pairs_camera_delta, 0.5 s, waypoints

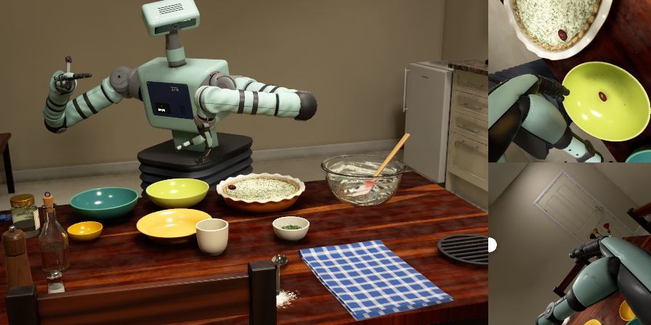R -515 -263 1821, 84 -5 -54, -51 25 -82, 81, tips 13 -10 103, 18 89 104, 3 90 105. L -169 -22 1809, -74 64 21, -56 -41 -72, 81, tips 13 10 103, 18 -89 104, 3 -90 105. Camera 1405, -3 -96 -28

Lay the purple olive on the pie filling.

R: position x=+0 y=+0 z=+0 | L: position x=-35 y=+25 z=+39 rotation rx=+23.5 ry=-18.9 rz=-16.4 index index_x=+0 index_y=+0 index_z=+0 middle middle_x=+0 middle_y=+0 middle_z=+0
